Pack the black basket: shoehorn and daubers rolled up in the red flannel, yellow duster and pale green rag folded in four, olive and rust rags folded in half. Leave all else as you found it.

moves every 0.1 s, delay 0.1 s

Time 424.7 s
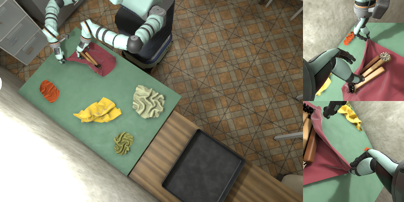C576 R350806391499600500511500401000t509534605i518538604m505544606e340778486 L387790399501600500567500574050t513492605i518429606m503429606e471741386

R498503495500493500500 L491498516500501501500
L495498510
hold
hold
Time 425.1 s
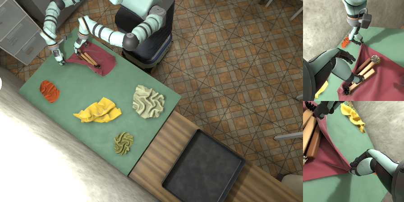C576 R350807390500600500517500402000t509534605i518538604m505544606e341779484 L384790404500600500568500573050t513492605i518429606m503429606e468740388

hold
hold
hold
L502498500
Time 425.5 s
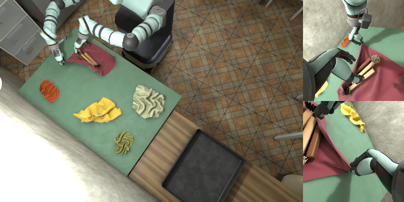C576 R350807390500600500517500401000t509534605i518538604m505544606e341779484 L384790404500600500568500573050t513492605i518429606m503429606e468740388

hold
L502498500
hold
hold
R500498500500495500500 L497500503500506500500t500498500m501503500
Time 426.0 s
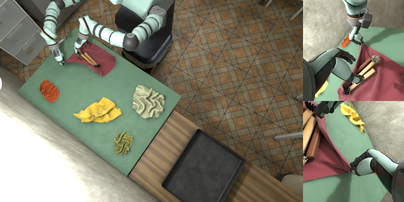C576 R350807390500600500517500401000t509534605i518538604m505544606e341779484 L384790404500600500568500573050t513492605i518429606m503429606e468740388

R498498500500490500500 L492501505500513500500t500497500i500503500
R498499500500489500500 L490502506500515500500
R498498500500489500500 L490503506500514500500t500499500i500499500
R498497501500489500500 L490503506500514501500t500492499i500503499m500503499
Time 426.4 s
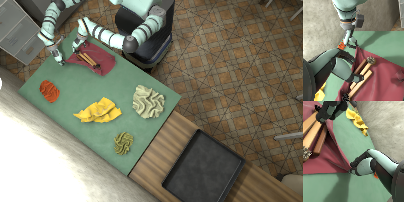C576 R348807390500600500533500405000t509534605i518538604m505544606e342780482 L380792406501600500582500558045t513489605i518431606m504432606e466745387

R498498501500489500500 L491503505500514501500t500499500i500501500m500501500
R499498500500488500500 L492505505500511500500t500501500i500501500
R500498500500487501500 L492507505500508500500
R500499501500486501500 L493508505500506501500
